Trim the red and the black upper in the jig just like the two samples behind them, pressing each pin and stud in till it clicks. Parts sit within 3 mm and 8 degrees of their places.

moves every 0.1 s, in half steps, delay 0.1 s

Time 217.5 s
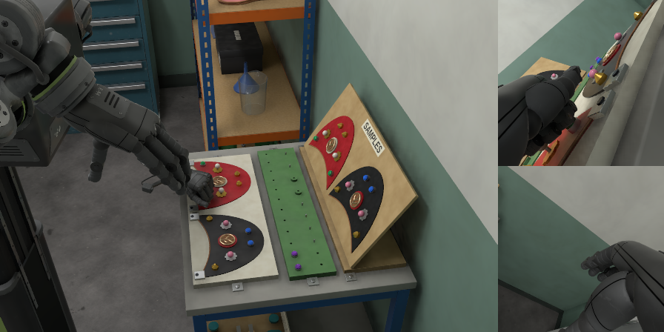C537 R470595374500600500600500495081t513490603i518589604m503590605r489590602l476588586e378573358 L474734518553582480437554556000t545416566i520460548m504462546r490465539l476464537e381670567

L501510503
L505492504
L519480516
L536470531501498498500
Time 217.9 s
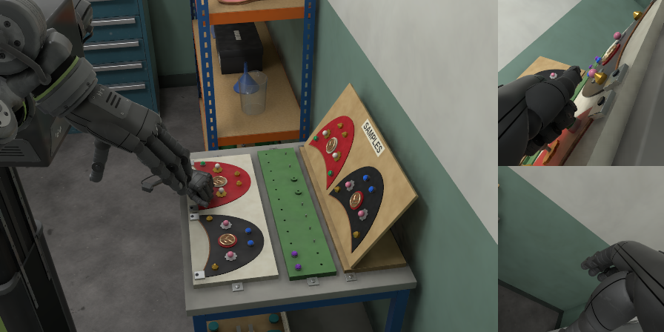C537 R471595374500600500600500495081t513490603i518589604m503590605r489590602l476588586e378573358 L475733519552583481436553556000t545416566i520461547m504462545r490465539l476464537e381670569

L545474540
L546488543501496498500
L533504532
L519512516
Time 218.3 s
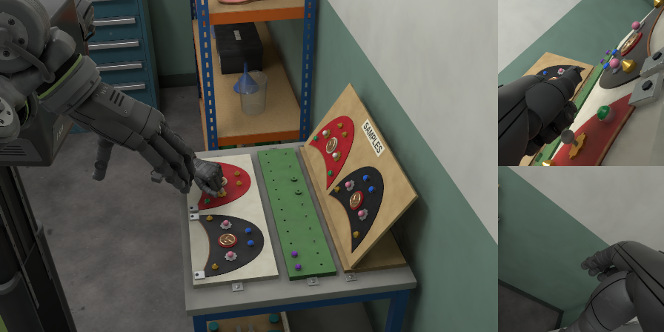C537 R471595374500600500600500495081t513490603i518589604m503590605r489590602l476588586e378573358 L482730525553583481436553555000t545416566i520461547m504462545r490465539l476464537e387669573

L505516507
L498514504
L496516505
L496522505i500499499m500499499r500499501l500500501
